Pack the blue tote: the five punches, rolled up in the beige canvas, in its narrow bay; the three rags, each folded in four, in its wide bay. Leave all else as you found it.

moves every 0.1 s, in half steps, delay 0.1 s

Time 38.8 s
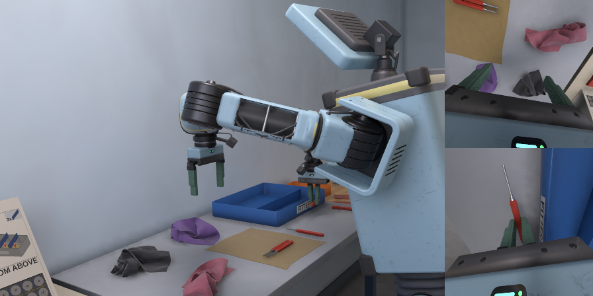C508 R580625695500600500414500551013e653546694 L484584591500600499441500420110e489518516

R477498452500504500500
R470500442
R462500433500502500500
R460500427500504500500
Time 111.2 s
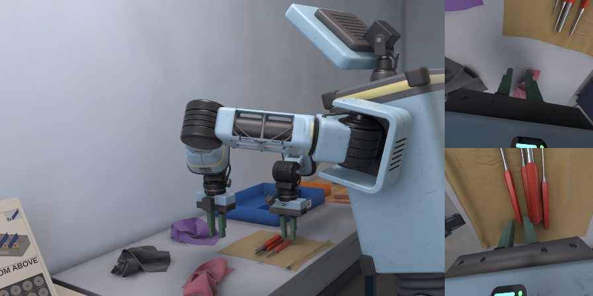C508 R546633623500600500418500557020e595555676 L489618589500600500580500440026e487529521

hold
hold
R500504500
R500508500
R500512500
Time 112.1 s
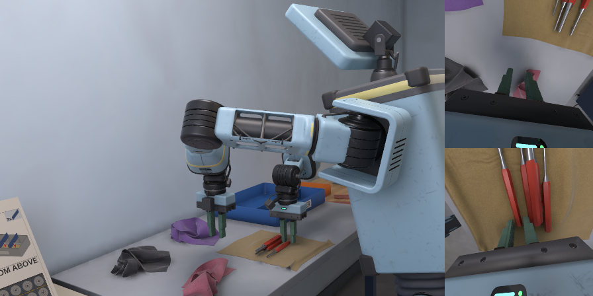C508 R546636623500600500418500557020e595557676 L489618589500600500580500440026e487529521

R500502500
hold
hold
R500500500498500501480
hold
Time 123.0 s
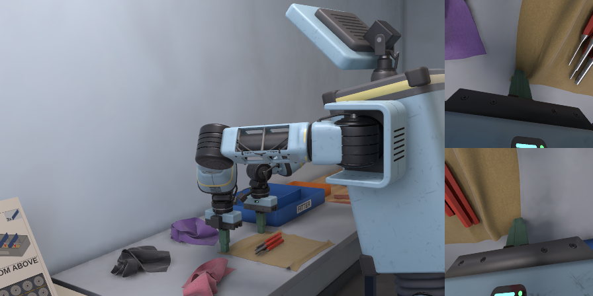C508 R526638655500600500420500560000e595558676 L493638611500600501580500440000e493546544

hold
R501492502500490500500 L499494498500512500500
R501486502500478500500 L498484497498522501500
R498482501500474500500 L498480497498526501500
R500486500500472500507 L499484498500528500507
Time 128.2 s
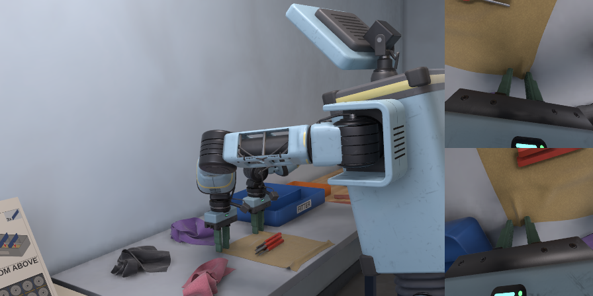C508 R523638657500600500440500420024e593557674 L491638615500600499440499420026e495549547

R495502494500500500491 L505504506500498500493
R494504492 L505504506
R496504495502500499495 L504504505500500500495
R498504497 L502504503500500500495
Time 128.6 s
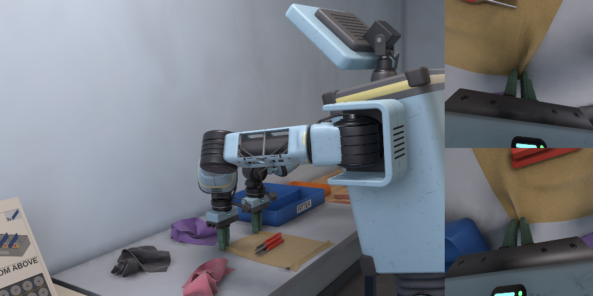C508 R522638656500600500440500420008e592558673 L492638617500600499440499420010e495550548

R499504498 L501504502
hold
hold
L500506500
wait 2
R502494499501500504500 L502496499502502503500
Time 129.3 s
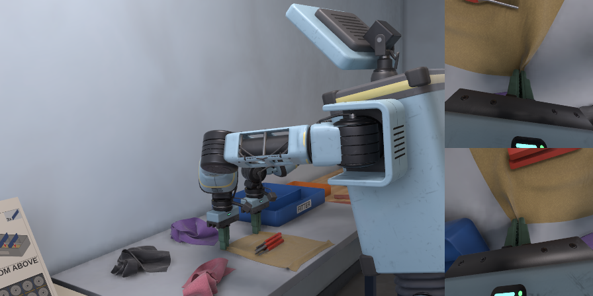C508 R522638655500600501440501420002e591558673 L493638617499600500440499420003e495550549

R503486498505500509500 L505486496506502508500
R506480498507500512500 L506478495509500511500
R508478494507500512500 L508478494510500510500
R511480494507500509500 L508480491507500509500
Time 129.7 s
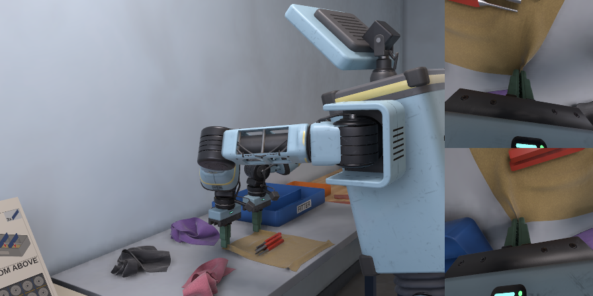C508 R522635655495600504440500420002e594555676 L494635617494600504440499420003e494546546

R509480493507500509500 L509480493507500509500
R511480491507500512500 L511478491509500511500
R513478490508500514500 L514478489510502513500
R517478489510500513500 L516478488511500514500
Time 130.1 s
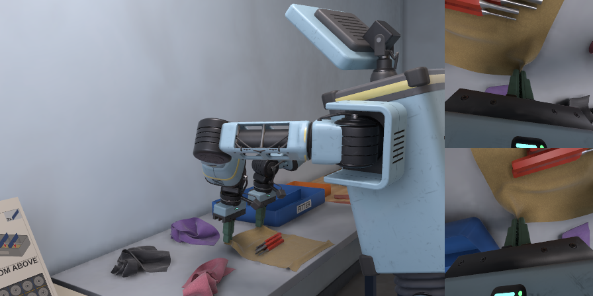C508 R524630653486599510440500420002e598552679 L496631615487599510440500420003e492541542

R517478486511500514500 L517480486510500513500
R517482486510500515500 L517482486510500513500
R519486485508500514500 L519484485511500514500
R520488487510500513500 L520488487510500513500
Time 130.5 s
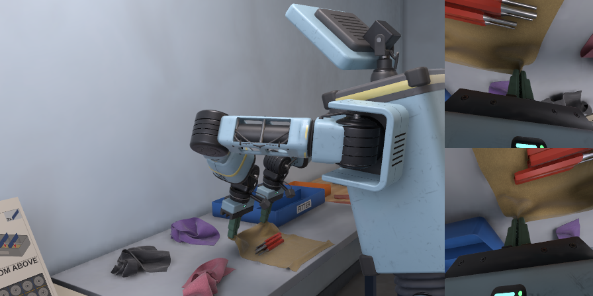C508 R528626650475595518440499420002e602549682 L499626612476595518439500420003e491536539

R519488485511500514500 L522490485510500513500
R520490484511500514500 L520492484511500514500e500492497
R520492484510500513500 L520492484511500514500
R520496484510500513500 L520494484508500514500
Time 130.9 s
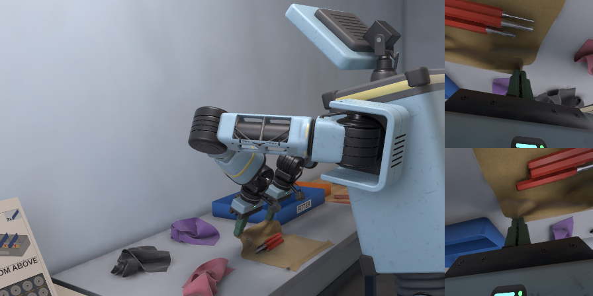C508 R533623647466590525440499420002e604548683 L504624609467591526439500421003e491534537

R522498485508500514500 L520498484508500514500
R520498487510500513500 L520500484510500513500
R519500485510500513500 L520502484510500513500
R520506484510500513500 L519504485509500511500
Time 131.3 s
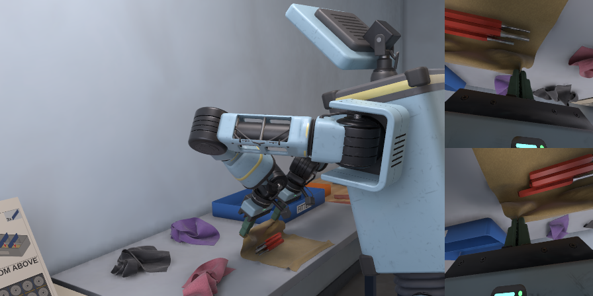C508 R537622644457585532440500420002e605550684 L508622605457584533439500421003e491535537

R519506485509500511500 L517506486509500511500
R519508485507500512500 L520508487509500511500
R517510486507500512500 L519510488509500511500
R509506493e492508493 L511506491
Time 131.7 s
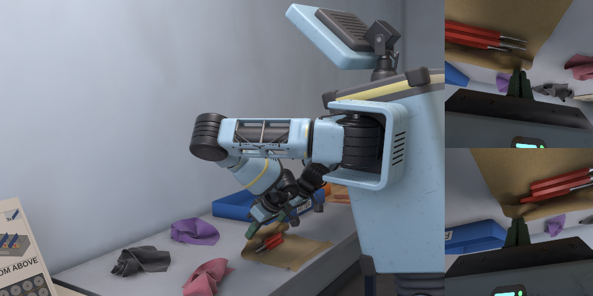C508 R541623641450578537440499420002e604554683 L512624602450578538439500421003e491539539

R503502498 L503502498
R499500498501500502500
hold
R500500500
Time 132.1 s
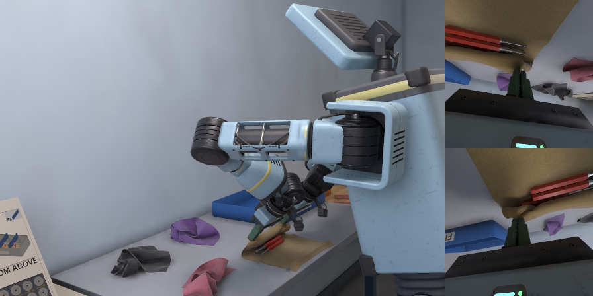C508 R542624639447575539440499420002e603555682 L514624601448576540439500421003e491541540

hold
L502500499501500502500
R506500498 L503500495
R511500494 L508502491501498502500
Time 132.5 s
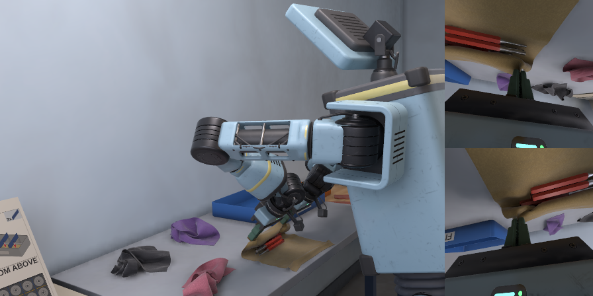C508 R542624639447575539440499420002e603555682 L514624601448575540439500421003e491542540

R512502493503500500500 L510500490502498503500
R512502493 L511500491
R511502494501502502500 L509500493501500504500
R509502495502502503500 L508500494
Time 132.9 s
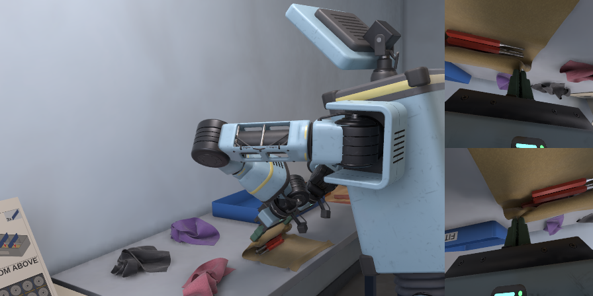C508 R545624638447574540440500420002e603556682 L516624599446574541440500420003e491543541

R509502495501500502500 L508502494
R509502493 L507504492
R508504494 L507506492
R508506494 L508506494
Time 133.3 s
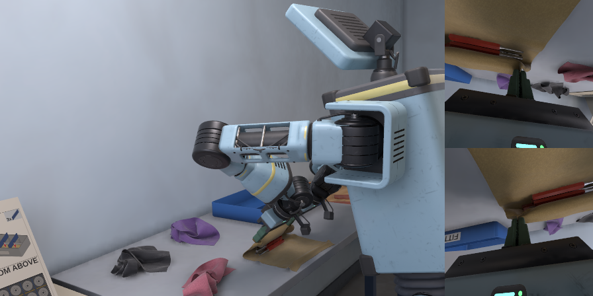C508 R547625637446574541440500420002e603557681 L517625598445573541440499420003e492544542

R506508495 L506506495
R506508495 L506508495
hold
R502502499
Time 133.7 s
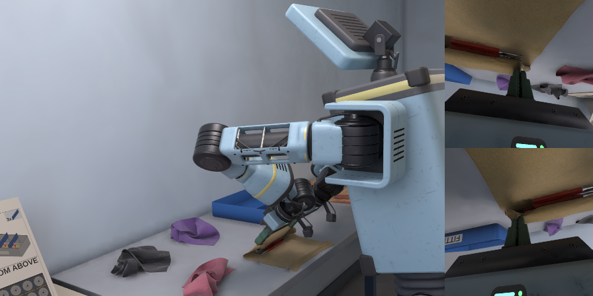C508 R548626636446574541440500420002e602559681 L519626597445573541440500420003e492546542

hold
hold
R500500500500500500513 L500500500500498500513
hold
hold
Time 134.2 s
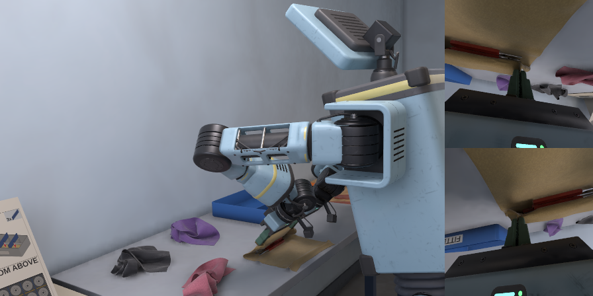C508 R549626636446574541440500420002e602559681 L519626596445573541440499420007e492546543

hold
R500500500500500500515 L500500500500502500515
hold
L500500500
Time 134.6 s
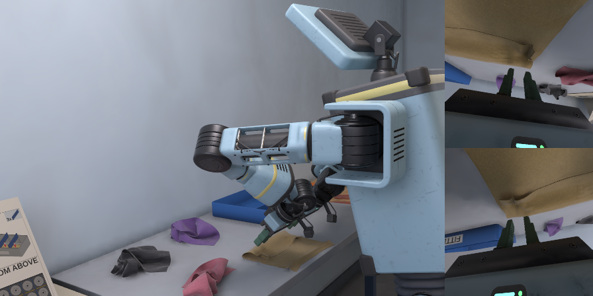C508 R549626636446574541440500420029e602559681 L519626597445573541440499420030e492546543

hold
hold
R506490498499500498500 L503490495499500498500
R512480496498500497500 L507480489498500494500e498478494
R515478496496500495500 L509478488498498494500
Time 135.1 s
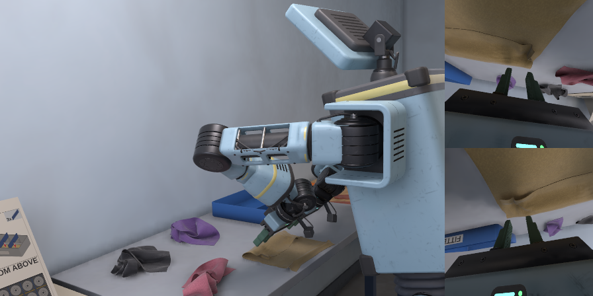C508 R549626635446574541440500420030e602558681 L520626596446573541440499420031e492546542

R515486496495500494500 L509484488495498494500
R513492494491500489500 L509492488490500487500
R513498494486500483500 L510498487488502481500
R514500492484500480500 L510500487485500478500
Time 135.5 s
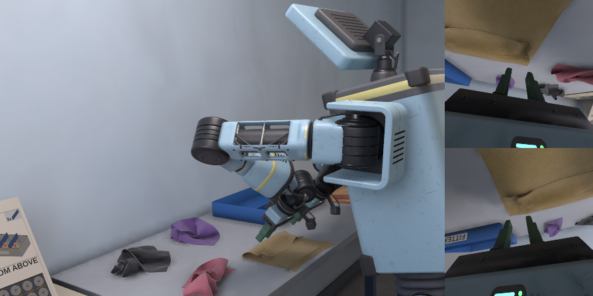C508 R552622634451578537440500420030e604555682 L521622593450579537440500420031e491541540

R515500493485500478500 L510500487484500480500
R515500493485500478500 L510502487484500480500
R514502492483500478500 L510502487484500480500
R512502493483500478500 L509502488484500480500
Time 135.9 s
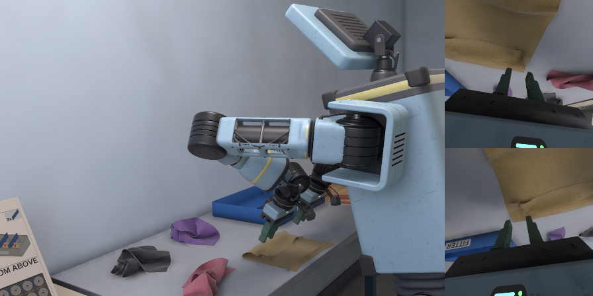C508 R556622633464589528440500420030e607552684 L524622590464589528440500420031e490537535

R512500493485500481500 L509500488485500481500
R508500497493500488500 L505500493490500487500
hold
hold
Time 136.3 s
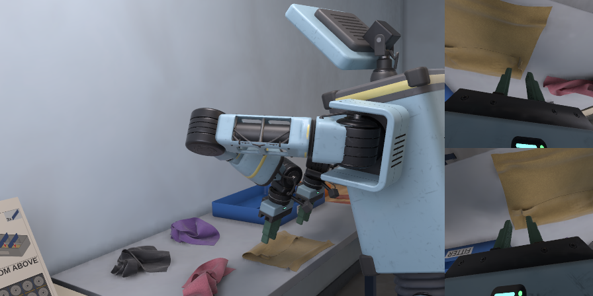C508 R558622631476595518440500420030e608551685 L526623588476595518440500420031e489535532

hold
R517504486495500494500 L518504484496500495500
R536508472491500489500 L535506470491500489500
R541510468490500487500 L540508466490500487500
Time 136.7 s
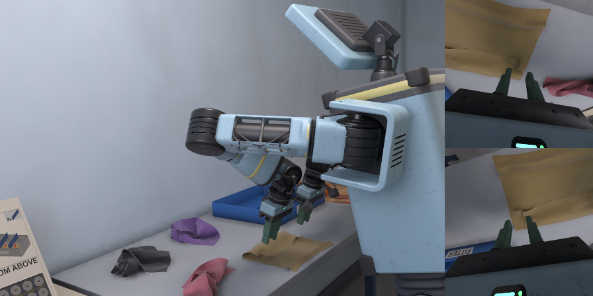C508 R559623630478596517440500420030e608551685 L527623587477596517440500420031e489535532

R538512470490500487500 L538510467490500487500
R535514473490500487500 L535514470490500487500e500506500
R531514475490500487503 L530514474490500487503
R528514478490500487500 L525514477490500487500
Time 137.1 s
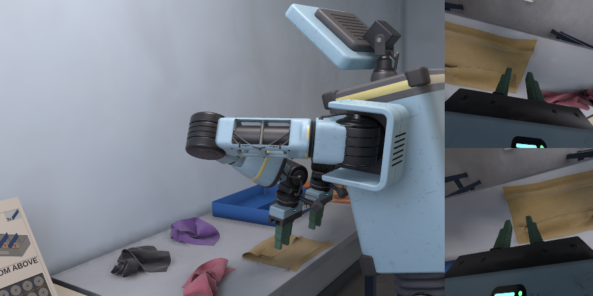C508 R568625623487599510440500420030e608554685 L535625580487599510440500420031e489537532

R525516480490500487504 L524516479490502485500
R522514483490500487500 L522516483490500485500
R519514485490500487500 L517516486491500489500
R516518488 L513516490495500494500
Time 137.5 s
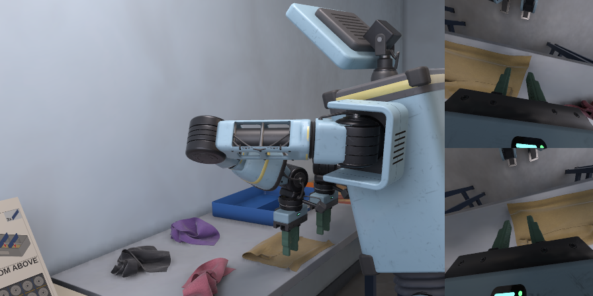C508 R573628619496600502439500420034e609556684 L541628575497600502440500420034e488540531

R511520491e495508497 L509518493
R508522494 L508522494
R506520495 L505522496
R505514496 L502514499
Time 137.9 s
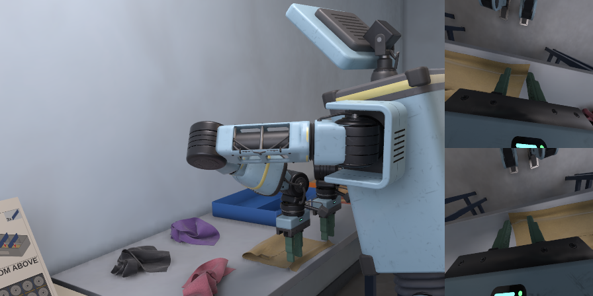C508 R576633617500600500439500420034e608559684 L543633573500600500440500420034e489543532

R500504500
hold
hold
R500504500 L501504502
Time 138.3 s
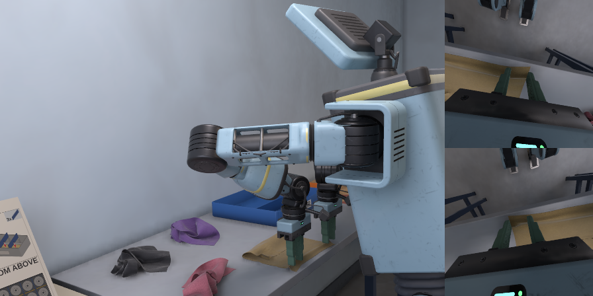C508 R576634617500600500439500420034e608560684 L543634573500600500440500420034e489545532

R500508497 L503508500
R500510497499498498500 L504510499
R500510497 L504510499
R500510497 L503510500499502498500
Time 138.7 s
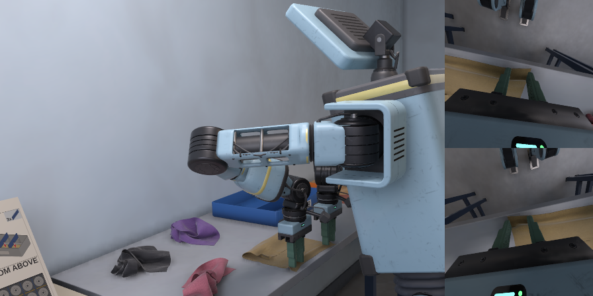C508 R576636616500600499440500420034e608561683 L544636573500600500440500420034e489546532

R500508497502500499500 L503510500
R502506499
R500502500
hold
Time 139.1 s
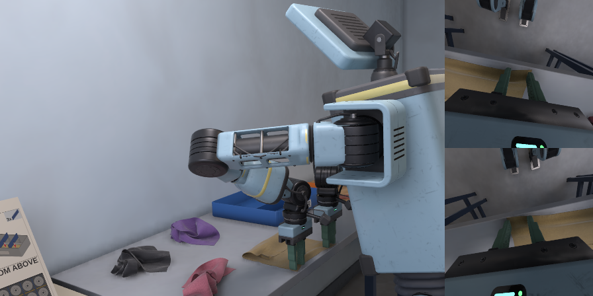C508 R576638616501600500440501420034e607562683 L544638573501600500439500421034e489548533

hold
R500500500
hold
R500502500 L500502500
hold
R500504500 L500504500
R500504500 L501504502
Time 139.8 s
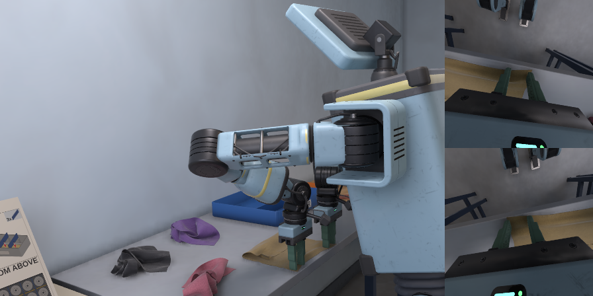C508 R576638616501600500440501420034e608562682 L544638573501600500439500420034e489548533

R500504500 L501504502
R500504500 L500504500
hold
hold
R499504498500500500491 L501504502500500500492
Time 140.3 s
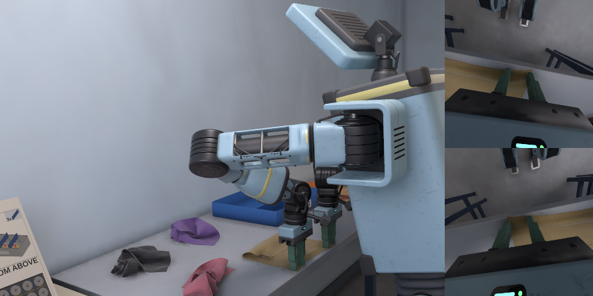C508 R576638616501600500440500420034e608562682 L544638573500600500439500421034e489548533

R495504494 L505504506
R494502492500500500492 L506504508500500500490
R494502492 L506502508
R495504494500500500491 L505502506500500500493
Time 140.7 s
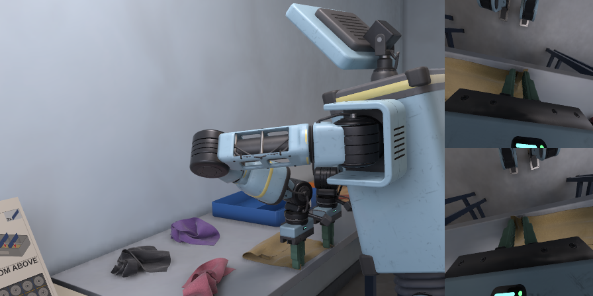C508 R575638615501600500440500420017e606563682 L545638575500600500439500421016e490548535

R495502494500500500492 L505504506
R496502495500500500495 L504504505500500500495
R498504497500500500495 L502504503500500500495
R499504498500500500495
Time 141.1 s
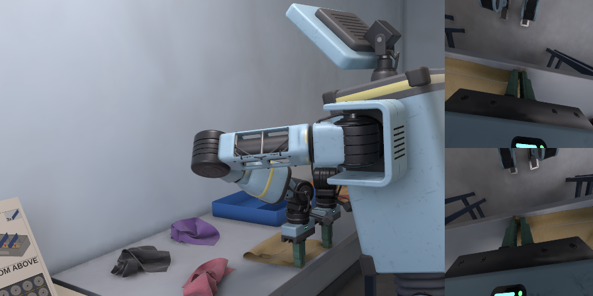C508 R574638613500600500440500420007e605563681 L546638576500600500439500421007e490549537

L501502502
hold
R500502500 L500504500
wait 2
R498488501498500497500 L498490501498498494500
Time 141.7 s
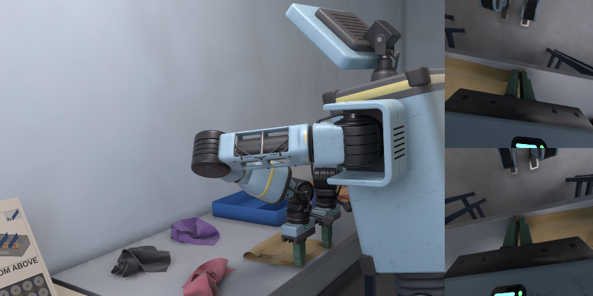C508 R574638613500600500440500420006e605563681 L546638576500600500439500421007e490549537

R497476502495500494500 L494476502495498491500
R497468505494502492500 L492468503494500492500
R497468505493502491500 L492468503494500492500
R495470507493500491500 L491468505494500492500
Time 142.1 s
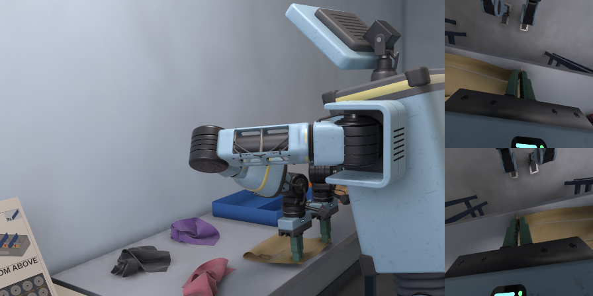C508 R574633614505600496440500420006e605560682 L545633576505600496440500420007e490546535

R492470509494500492500 L491470505493500491500
R491470507494500492500 L489470506493500491500
R491472507493500491500 L488470507493500491500
R487470510493500491500 L487470510493500491500
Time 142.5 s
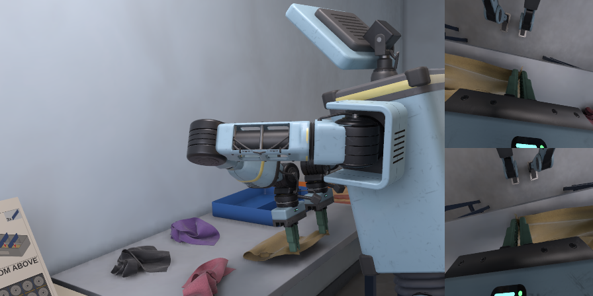C508 R572626615511599491440500420006e606556683 L543626578512599491440500420007e489541532

R486470511494500489500 L486470511494500489500
R483472514494500489500 L484472512493500491500
R481472512493500491500 L481472512493500491500
R480474513493500491500 L481474515493500491500
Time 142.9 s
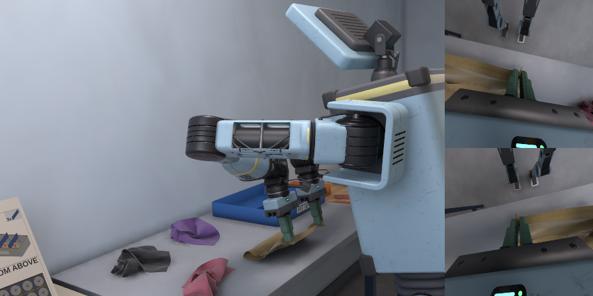C508 R569620618519597486440500420006e607553684 L540620580519597486440500420007e488538530

R481478515494500489500 L481476515494500492500
R481480515493500491500 L481480515494500492500
R481480515494500492500 L480480516494500492500
R478480517495500494500 L480482516494500492500e502492506
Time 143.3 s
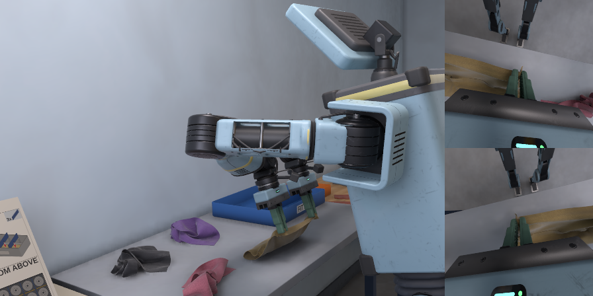C508 R565615621525595480439500420006e606551684 L536615583526595481440500420007e488537530

R475480517494500492500 L478482517494500492500
R476484519494500492500 L475482517494500492500
R478486517495500491500 L475486517494500492500
R475488517495500491500 L476490519494500492500
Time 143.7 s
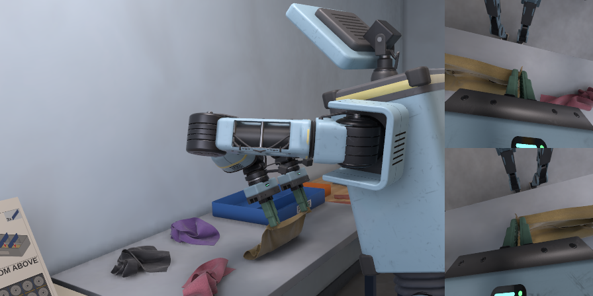C508 R560610625531592476439500421006e604550683 L531610587532592477440500420007e489536531

R475492517494500492500 L476492519494500492500
R476496519495500494500 L475494520495500494500
R476498519495500494500 L475496520495500494500
R475498520495500494500 L476498519495500494500
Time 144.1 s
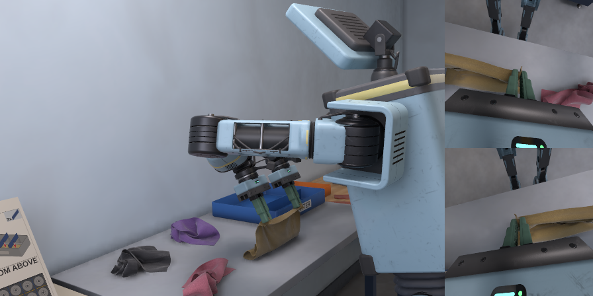C508 R554609629536589472439500420006e601550681 L525609591537589473440500420007e489538534

R474498518495500494500 L474500518495500494500
R474498518497498492500 L472500519495500494500
R476500519497500492500 L475498520495500494500
R484500512498500497500 L486498511
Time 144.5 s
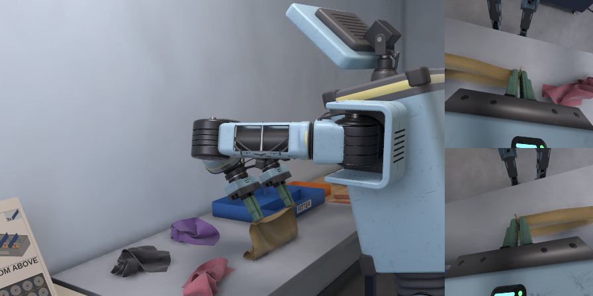C508 R549608633541586469440500420006e597551679 L520608595541586469440500420007e491540538

hold
R500500500500500500500
hold
hold
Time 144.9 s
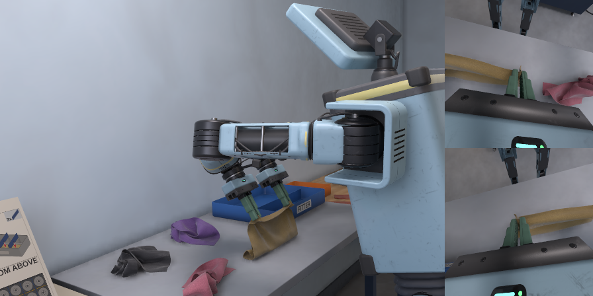C508 R547608634542585468439500420006e596551677 L519608596542585469440500420007e491541540

R487506510 L486506511
R474510518501500502500e484496490 L473510521501500502500
R470514521 L470512524
R472514519502500503500 L472512519502502503500e509502521
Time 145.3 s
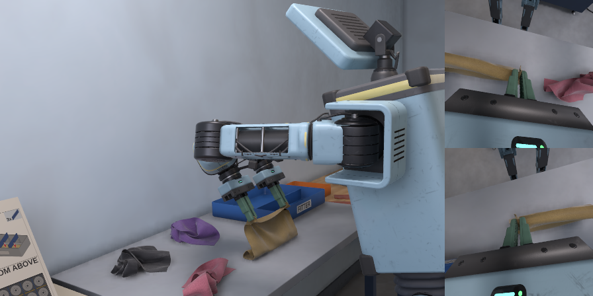C508 R544610637541586469439500421006e594551676 L515610599542586469440500420007e492542542

R475516520 L475514520e509502521
R475516520502498503500 L475516520502500503500
R476522519 L476522519
R475520517501500502500 L475522517502500503500
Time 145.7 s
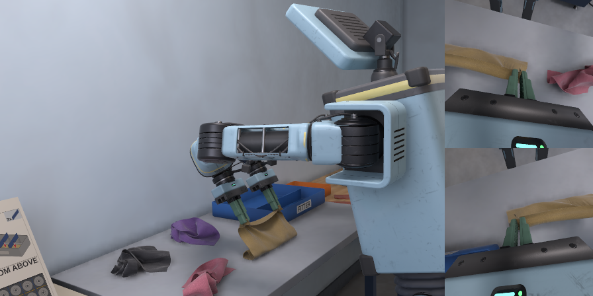C508 R538613641540587470440500420006e591552673 L509613603540587470440500420007e494544546

R477524516501500502500 L477526516
R480528516 L478528515500500503500
R483526514501500502500 L483526514
R486526511502500503500 L486526511501500502500
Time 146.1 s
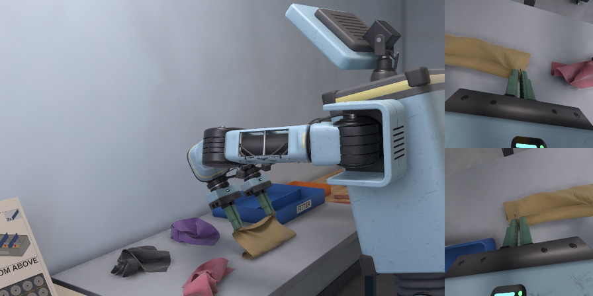C508 R533619645539587470440500420006e587555669 L505619607539587470440500420007e496547550

R488526507502500503500 L489524509502500503500
R492526506502500503500 L492524506504500505500
R494524505502500503500 L494524505504500505500
R495522504504500505500 L494524505504500505500
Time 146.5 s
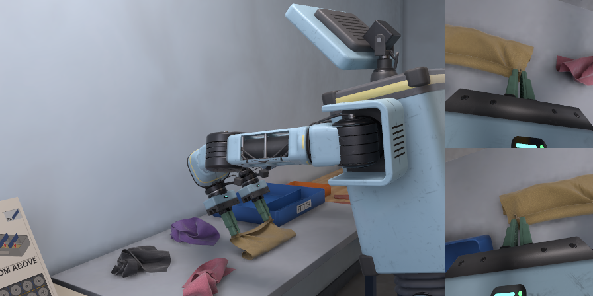C508 R531624647538588472440500420006e585558667 L502624608537589472440500420007e498551553

R497522502 L495522504502500503500
R497522502502500503500 L498520504502500503500
L500514503
hold
